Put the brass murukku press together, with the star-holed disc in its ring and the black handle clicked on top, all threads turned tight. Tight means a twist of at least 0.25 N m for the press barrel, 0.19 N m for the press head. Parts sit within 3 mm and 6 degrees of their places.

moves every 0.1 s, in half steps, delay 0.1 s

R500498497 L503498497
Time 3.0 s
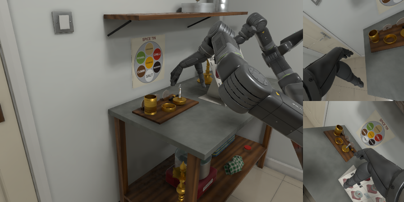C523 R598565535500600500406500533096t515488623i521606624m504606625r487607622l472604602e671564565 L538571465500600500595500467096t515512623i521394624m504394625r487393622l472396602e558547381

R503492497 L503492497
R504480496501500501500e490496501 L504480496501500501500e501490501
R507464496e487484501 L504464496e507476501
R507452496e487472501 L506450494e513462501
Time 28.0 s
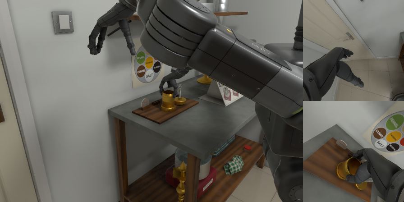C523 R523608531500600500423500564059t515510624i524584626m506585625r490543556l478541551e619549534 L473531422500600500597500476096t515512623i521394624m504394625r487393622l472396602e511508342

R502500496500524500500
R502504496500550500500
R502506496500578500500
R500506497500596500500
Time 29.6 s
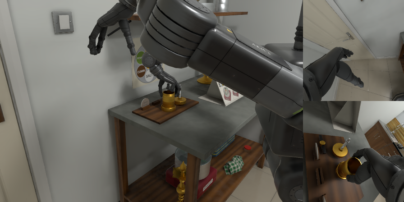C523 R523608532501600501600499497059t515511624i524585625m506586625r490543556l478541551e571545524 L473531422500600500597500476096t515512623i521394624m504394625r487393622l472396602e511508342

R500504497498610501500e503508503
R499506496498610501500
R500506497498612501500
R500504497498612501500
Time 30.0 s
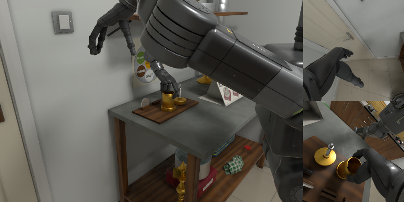C523 R523608532501600500570500429059t516511624i524585625m506586625r490543556l478541551e571545524 L473531422500600500597500476096t515512623i521394624m504394625r487393622l472396602e511508342

R502504499500610500500e575500533
R502506499500610500500
R502506499501610502500
R502504499500612503500
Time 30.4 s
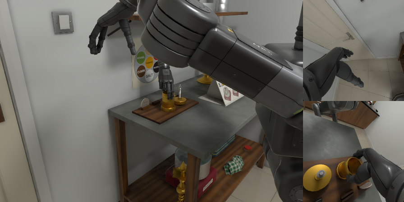C523 R523608532501600500503500400059t516511624i524585625m506586625r490543556l478541551e585545530 L473531422500600500597500476096t515512623i521394624m504394625r487393622l472396602e511508342

R502504499500614503500
R502504499500610500500
R502504499500606500500
R500504500501600502500t501521497i498488499m500488498
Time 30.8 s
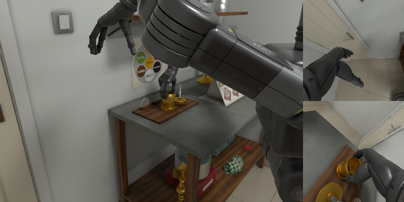C523 R524608532501600500433501426059t515511624i524585625m506586625r490543556l478541551e608545534 L473531422500600500597500476096t515512623i521394624m504394625r487393622l472396602e511508342

R500502500501588502500t500509500i499494500m500495500
R500498500501572502500t499500500i500501500m500501500
R500498500500548503500t500499500
Rt500499500i500502500m500502500
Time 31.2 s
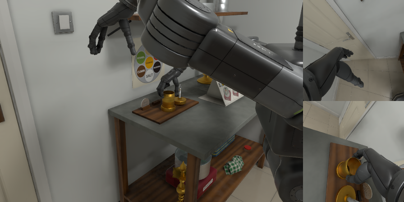C523 R523608531500600500404500473062t515509624i524586625m507587625r490543556l478541551e621546534 L473531422500600500597500476096t515512623i521394624m504394625r487393622l472396602e511508342

R502498499500506500500t500499500i500502500m500502500
Rt500497500i500504500m500504500
Rt500490500i499510500m500509500r500498504l500500503
Rt500489500i499510500m500509500r500499504l500499503
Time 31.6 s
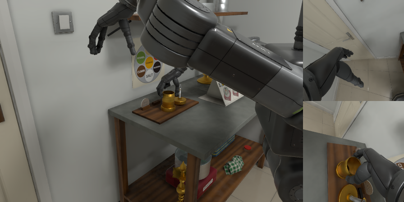C523 R524608532500600500402500479068t515507624i525590625m507590625r490543556l478541551e623546534 L473531422500600500597500476096t515512623i521394624m504394625r487393622l472396602e511508342

Ri499505500m500505500r500498507l501498506
R500496497500498500500l500499504
R500496497500480500500r500500504l500500503
R500498497500456500500r500500502l500500502
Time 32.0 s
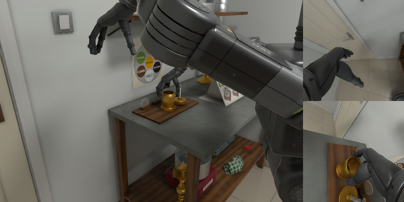C523 R523608532500600500403500477085t515497624i523597626m507597625r490541563l478540557e623546534 L473531422500600500597500476096t515512623i521394624m504394625r487393622l472396602e511508342

R500498500500430500500r500500502
R499498498500412500500
R499498498500400500500r500500502l501500501
R497498497501392502500e397496496
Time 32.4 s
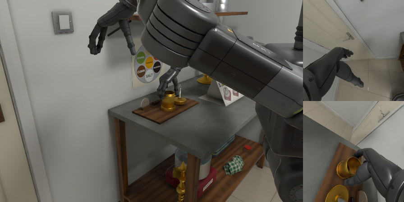C523 R523608532501600500426500433085t515497624i523597626m507597625r490541565l478539558e615546535 L473531422500600500597500476096t515512623i521394624m504394625r487393622l472396602e511508342

R497496497500388503500
R497494497500384500500
R500498497502384499500
R500498497502386499500
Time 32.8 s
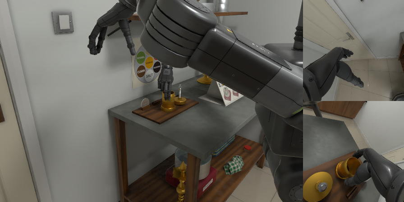C523 R523608532500600499495499400085t515497624i523597626m507597625r490541566l479540559e594546533 L473531422500600500597500476096t515512623i521394624m504394625r487393622l472396602e511508342

R503498497502384499500
R503498497502384499500
R503498497503384500500e440486470
R502498499503386500500e458472475
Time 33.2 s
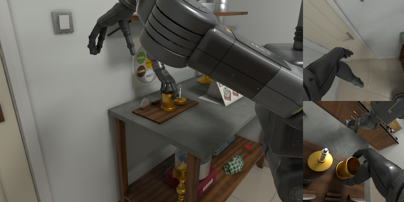C523 R522608531500600499568499426085t515497624i523597626m507597625r490541566l479540559e575546526 L472531422500600500597500476096t515512623i521394624m504394625r487393622l472396602e511508342

R502496499503384500500
R503496497502384499500e488470492
R503498497502386499500
R502498499500386500500
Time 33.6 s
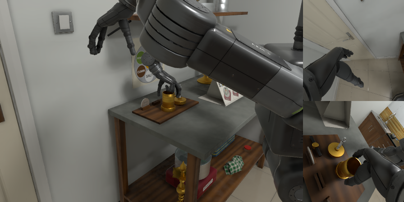C523 R523608531500600500600500498085t515497624i523597626m507597625r490541566l479540559e570541523 L473531422500600500597500476096t515512623i521394624m504394625r487393622l472396602e511508342

R502498499500386500500
R500496497500386500500
R502498496500388500500t500506500i500496500m500495500
R503498497500388500500e562482523
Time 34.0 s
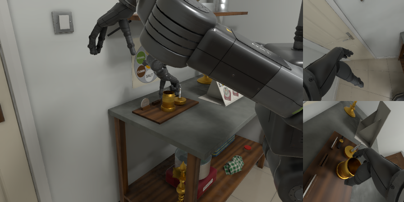C523 R523608532500600500571500570085t515497624i523597626m507597625r490541566l479540559e576536526 L473531422500600500597500476096t515512623i521394624m504394625r487393622l472396602e511508342

R503496497501388502500t500506500i500496500m500495500
R502496496500386500500t499504500i500496500m500496500e590512531
R502496496500398500500i500499500m500499500
R502498499501416502500t500511500i500496500m500495499r500500498l500500499
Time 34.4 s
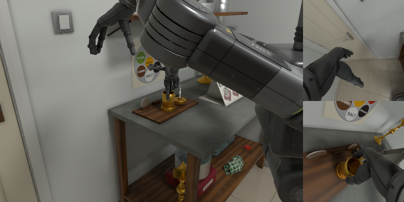C523 R523608531500600500500500600072t515504624i523591626m507590625r490541566l479540559e591535531 L473531422500600500597500476096t515512623i521394624m504394625r487393622l472396602e511508342

R502498499501444502500t500505500i500496500m500495500r500499500l500500501
R500496497500474500500t500505500i500496500m500495500
Rt499498500i500496500m500495501r500500501
R502498499500500500500i500496500m499500500
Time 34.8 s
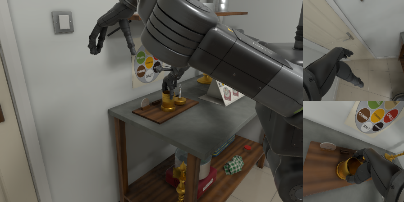C523 R523608531500600500467500595063t516509624i523587626m507587625r490540566l479539560e602538534 L473531422500600500597500476096t515512623i521394624m504394625r487393622l472396602e511508342

R502498499i500496500
Ri500495500m500501500
Rt500509500i500497500m500495500r500500499l500500499
Rt501518499i500493500m500491499r500500497l500500497
Rt501525497i499489499m500488498l501500497
Rt501523497i499488499r500500497
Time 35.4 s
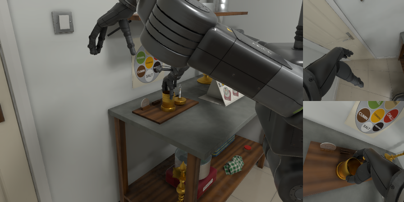C523 R523608531500600500468500595061t515509624i524584626m506585625r490540565l478540559e603538534 L473531422500600500597500476096t515512623i521394624m504394625r487393622l472396602e511508342

R502498499500512500500t501524497i499486499m500487498r500500497l501501498
R502502499500536500500l501500498
R502504499500566500500i499487499r500500497l500500498
R502506499500592500500r500500497l500500498
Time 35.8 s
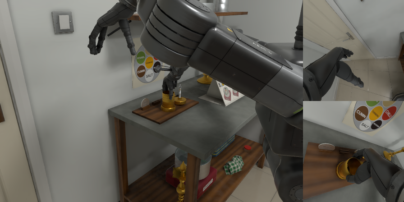C523 R523608531500600500477500597059t515510624i524583626m506584625r490540562l479540556e600538533 L473531422500600500597500476096t515512623i521394624m504394625r487393622l472396602e511508342

R502506499500608500500
R503506497500616500500r500501497l500501498e409504470
R502506496499616498500
R502506496499616498500
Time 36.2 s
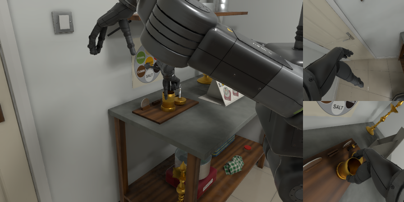C523 R523609532499600500545500589059t514510624i524583625m506584625r490540559l479540553e583537529 L473531422500600500597500476096t515512623i521394624m504394625r487393622l472396602e511508342

R502506496499616498500t503524497r500501499l500501498e443514473
R502506496499616498500e451506473
R502506496500616500500
R500506494500614500500i498487499r499501499
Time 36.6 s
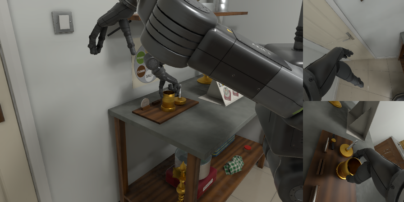C523 R523609532501600500595500530059t515510624i524584625m506584625r490542557l478542551e572539524 L473531422500600500597500476096t515512623i521394624m504394625r487393622l472396602e511508342

R500506494500616500500
R499506496498616501500
R500506497498616501500
R500506497498616501500
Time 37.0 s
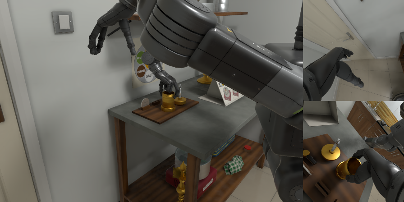C523 R523609532501600500588499453059t517510625i524584625m506584625r490542556l478542551e570543523 L473531422500600500597500476096t515512623i521394624m504394625r487393622l472396602e511508342

R500506497500616500500e560504530
R499506498500616500500
R499506498500616500500t499524497r500501500
R499506498501618502500
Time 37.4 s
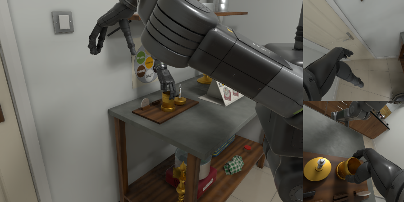C523 R523609532501600500528500404059t517510625i524584625m506584625r490542556l478542551e581544529 L473531422500600500597500476096t515512623i521394624m504394625r487393622l472396602e511508342

R499506498501618502500
R499506498500616503500
R499504498500610503500
R500502500500602503500
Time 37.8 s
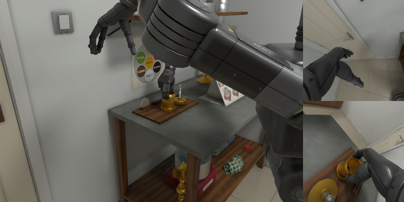C523 R523609531501600500451500413059t517509625i524583625m506584625r490543556l478542551e603544534 L473531422500600500597500476096t515512623i521394624m504394625r487393622l472396602e511508342

R500502500500594500500t499519498i499491499m500491499
R497498500500582500500t500506500i500497500m500497500
R497496500500568503500t501500500i500501500m500501500
R500496500500542503500t501499500i500502500
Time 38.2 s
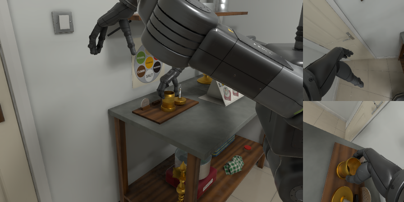C523 R523609531501600500408501460060t516509624i524583625m506584625r490543556l478542551e619545534 L473531422500600500597500476096t515512623i521394624m504394625r487393622l472396602e511508342

Rt501499500i500502500m500502500
R500496497501504502500t500498500i500502500m500502500
Rt500495500i500505500m500506500r500499501l500499501
Rt499490500i499510500m500510500r500500503
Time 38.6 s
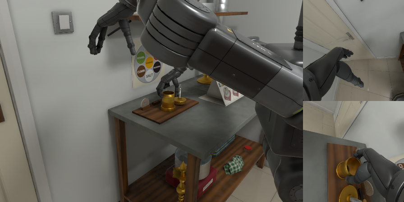C523 R523609532500600500402500479064t517507625i524586625m506586625r490543556l478542551e622546534 L473531422500600500597500476096t515512623i521394624m504394625r487393622l472396602e511508342

Rt499492500r500498506l501498505
Rr500499504l501499503
R502498499500494500500i500502500r500497504l501499506
R502498499500472500500r500498503
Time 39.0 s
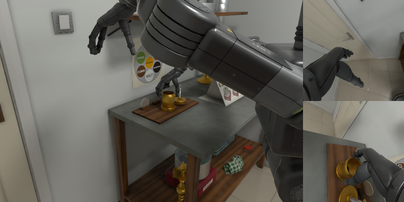C523 R523609531499600500402499479083t516497625i524595625m507596625r490541561l478540555e622546534 L473531422500600500597500476096t515512623i521394624m504394625r487393622l472396602e511508342

R500498497502448499500r500499503l500499504
R499498498502424499500l500500502
R499498498500408500500r500501502
R499496498500396500500
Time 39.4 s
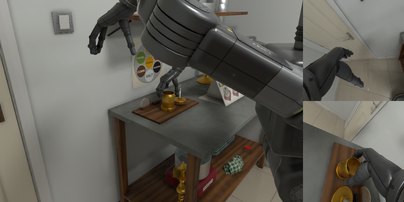C523 R523609532500600500418500442084t515497625i524597625m507596625r490540565l478539559e613545535 L473531422500600500597500476096t515512623i521394624m504394625r487393622l472396602e511508342

R500496497500390500500e396494492
R500496497500386500500
R500496497500386500500
R502498496500384500500
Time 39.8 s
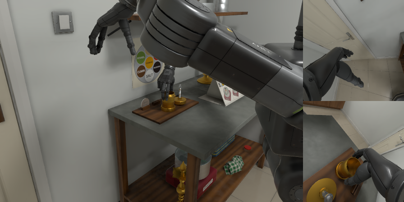C523 R523609532500600500471500404084t515497625i524597625m507596625r490540566l478539560e597545533 L473531422500600500597500476096t515512623i521394624m504394625r487393622l472396602e511508342

R502498496502384499500
R500498497503384500500
R502498499503386500500e428488464
R504498499502384499500
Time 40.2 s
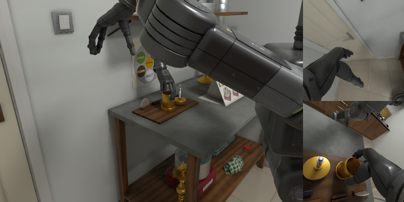C523 R522609531499600499548499412084t515497625i524597625m507596625r490540566l478539560e577545527 L472531422500600500597500476096t515512623i521394624m504394625r487393622l472396602e511508342

R503496500502386499500
R502498499503386500500
R502498499503386500500
R502498499503386500500
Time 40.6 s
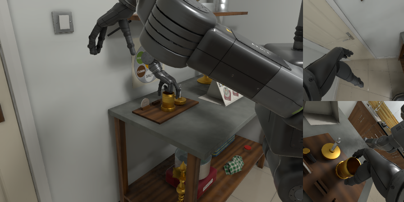C523 R522609531500600499599500483084t515497625i524597625m507596625r490540566l478539560e570541523 L473531422500600500597500476096t515512623i521394624m504394625r487393622l472396602e511508342

R502496499500386500500
R503496497500386500500e529474515
R502498496500386500500t500501500i500499500m500498500
R502498496500386500500t500505500i500495500m500495500
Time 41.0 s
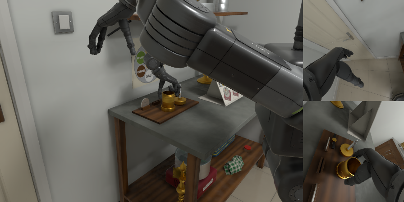C523 R523609531500600500586500551084t515497625i524597625m507596625r490540566l478539560e574538525 L473531422500600500597500476096t515512623i521394624m504394625r487393622l472396602e511508342

R503498497500386500500
R502496499501388502500t499504500i500496500m500495500
R500498497501388502500i500499500m500499500
R502496496500402500500t500516500i499492500m500492499r500500499l500500499
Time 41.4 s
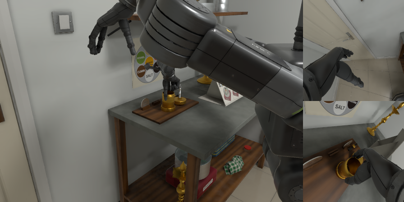C523 R523609531500600500524500597074t515502625i524592625m506591625r490540566l478539560e588536530 L473531422500600500597500476096t515512623i521394624m504394625r487393622l472396602e511508342

R503496497500422500500t500503500i500497500m500497500r500500501l501500500
R502496499501454502500t500503500i500496500m500495500r500500501
R502498499501480502500t499497500i500496500m500500501r500500501
R500498497500496500500
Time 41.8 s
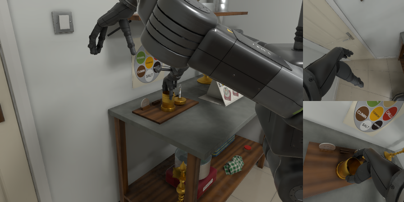C523 R523609531500600500469500595064t516507625i523587626m506587625r490540566l479539559e602538534 L473531422500600500597500476096t515512623i521394624m504394625r487393622l472396602e511508342

Rt500498500i500501500m500501500
Rt501521498i500490500m500489498r500500498l500500499
Rt503544489i499478497m499477494r500500497l500500497
Rt506559477i498468493m499469490
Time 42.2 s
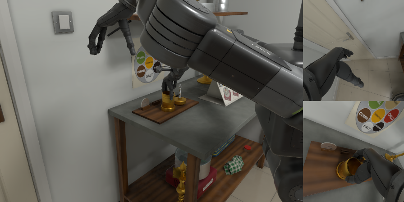C523 R523609531500600500467500595062t515509625i523585626m506586625r490540566l479539559e603539534 L472531422500600500597500476096t515512623i521394624m504394625r487393622l472396602e511508342

Rt505557478r500500497
R502496499t505558475i497466492m499466489r500500497l501500498
Rl501501498
Rr500500497l501501498
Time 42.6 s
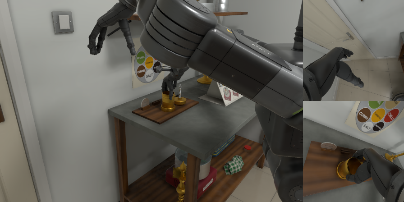C523 R523609531500600500468500595058t516511625i524584625m506584625r490540562l479539556e603539534 L473531422500600500597500476096t515512623i521394624m504394625r487393622l472396602e511508342

Rt506559475l500500498
Rr500501497l500500498
hold
Rr500501498l500501498
R502500499500510500500
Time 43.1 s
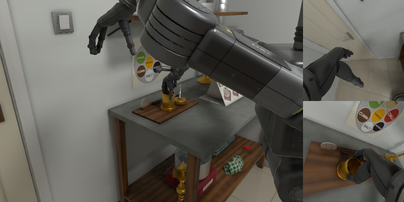C523 R523609531500600500467500595057t516511625i524583625m505584625r490541558l479540553e603539534 L473531422500600500597500476096t515512623i521394624m504394625r487393622l472396602e511508342

R502506499500526500500t505559475r500501498
R502508499500558500500
R503506497502590499500r499501499l500501499
R503506497502610499500
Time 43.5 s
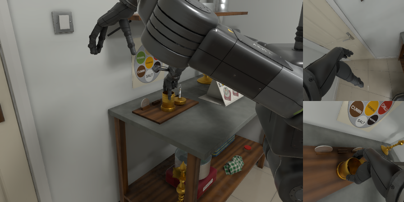C523 R522609531499600500494500600057t515511625i524583625m505584625r490542556l479541552e597538533 L473531422500600500597500476096t515512623i521394624m504394625r487393622l472396602e511508342

R503506497500616497500
R503506497499618498500
R503506495499616498500
R503510495500616500500e438508471
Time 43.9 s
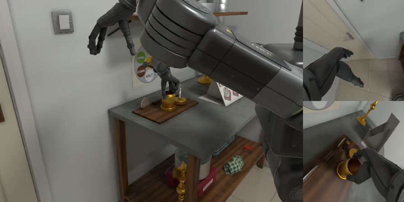C523 R522609532500600500567500574057t515511625i524583625m505584625r490542556l478542551e580538528 L472531422500600500597500476096t515512623i521394624m504394625r487393622l472396602e511508342

R503516495500616500500e448506473
R502520493499606498500
R502522493499590498500
R500526494499574498500
